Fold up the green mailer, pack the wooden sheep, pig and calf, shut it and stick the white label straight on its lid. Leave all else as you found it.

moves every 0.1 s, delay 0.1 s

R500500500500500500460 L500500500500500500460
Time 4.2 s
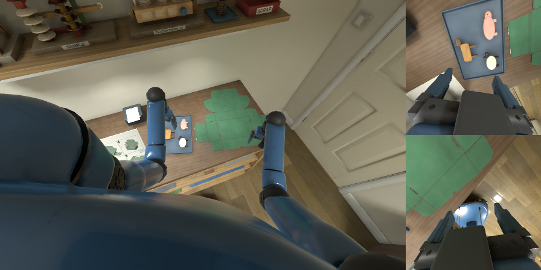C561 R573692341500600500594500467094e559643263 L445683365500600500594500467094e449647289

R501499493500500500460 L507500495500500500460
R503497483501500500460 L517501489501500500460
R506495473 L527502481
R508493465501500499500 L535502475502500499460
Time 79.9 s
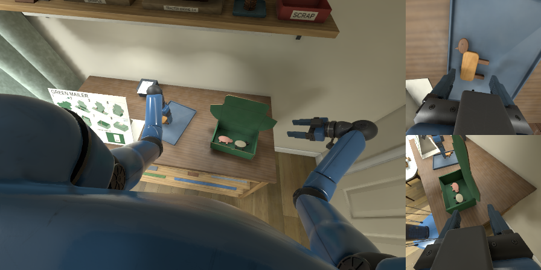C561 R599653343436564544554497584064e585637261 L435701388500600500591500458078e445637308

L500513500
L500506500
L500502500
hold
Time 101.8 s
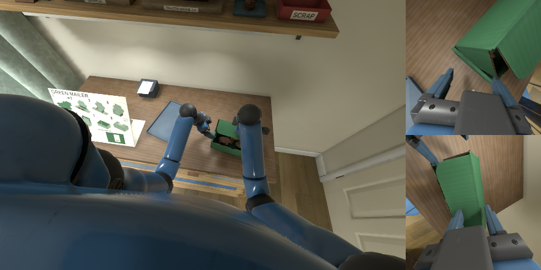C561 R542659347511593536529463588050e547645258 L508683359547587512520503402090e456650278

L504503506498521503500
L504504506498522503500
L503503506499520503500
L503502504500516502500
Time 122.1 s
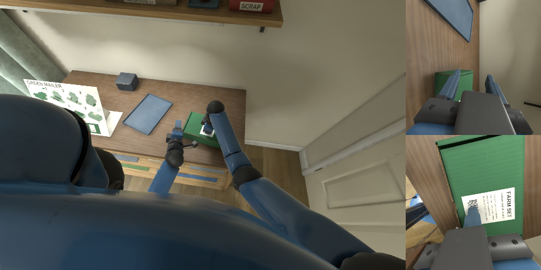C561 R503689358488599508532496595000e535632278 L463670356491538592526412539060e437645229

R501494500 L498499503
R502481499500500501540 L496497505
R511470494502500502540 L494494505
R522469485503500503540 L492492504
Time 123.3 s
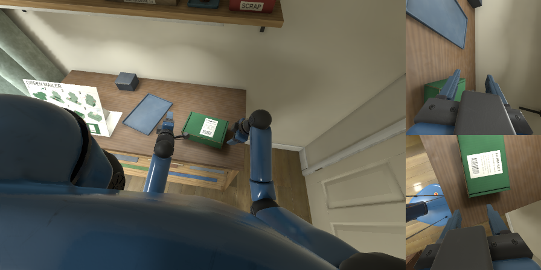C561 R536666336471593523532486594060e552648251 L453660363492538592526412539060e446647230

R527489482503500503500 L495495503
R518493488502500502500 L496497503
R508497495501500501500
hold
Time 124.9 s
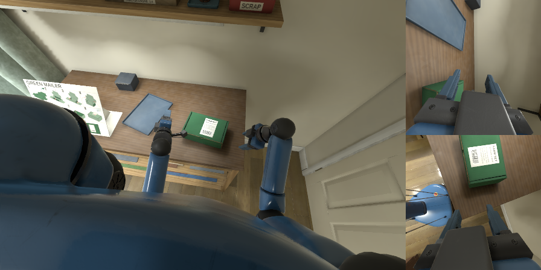C561 R544662330468591527532484593060e555649246 L451659363491538592526412539060e447647231

hold
hold
hold
hold
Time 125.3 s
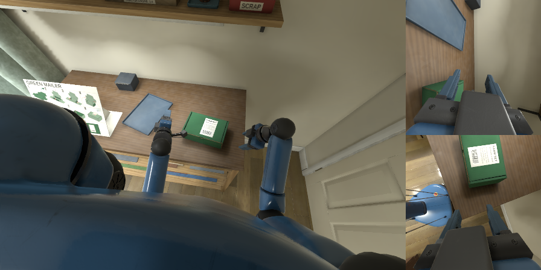C561 R544662330468591527532484593060e555649246 L451659363491538592526412539060e447647231

done
